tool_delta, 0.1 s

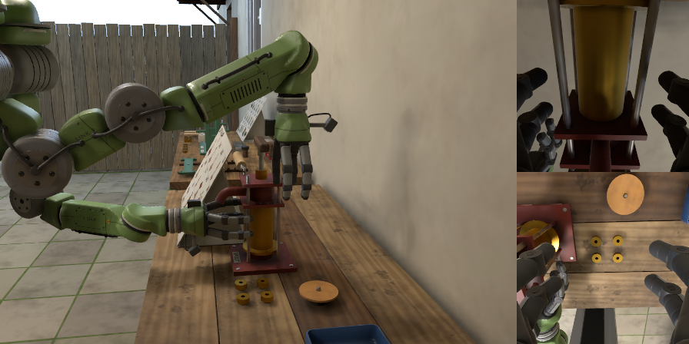R 64 245 826, 0 100 0, 14 0 -99, 86, tips 18 -51 146, 18 51 146, -18 50 146, -18 -50 146. L -34 367 965, 99 0 14, -14 0 99, 102, tips 18 59 146, 18 -59 146, -18 -59 146, -18 59 146. Base. Camera 482, 0 25 97, 100 0 0

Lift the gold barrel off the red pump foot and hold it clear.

R500500500500500500501t500500500i500500500m500500500r500500500 L500499501500500500501t500499500i500500500m500500500r500500500 B500500500
